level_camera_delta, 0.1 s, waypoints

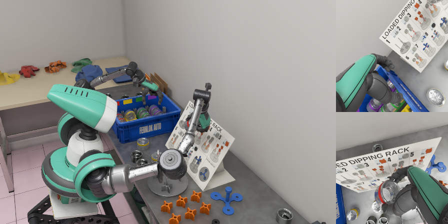R 136 781 1290, -53 70 48, 77 64 -9, 60, tips 15 9 125, 23 84 126, 6 85 125, -10 43 56, -22 42 51. L -78 795 1540, 0 100 0, -99 0 -11, 66, tips 15 -6 125, 24 -87 126, 6 -87 126, -10 -40 66, -21 -39 60. Base. Camera 1059, 1 49 87, 100 -1 0

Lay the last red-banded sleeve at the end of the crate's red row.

R499498501499500500486t501518498i499490499m499489498r501499500l501499501 L500501501500500500501t500500500i500500500m500500500r500500500l499500499 B500574500
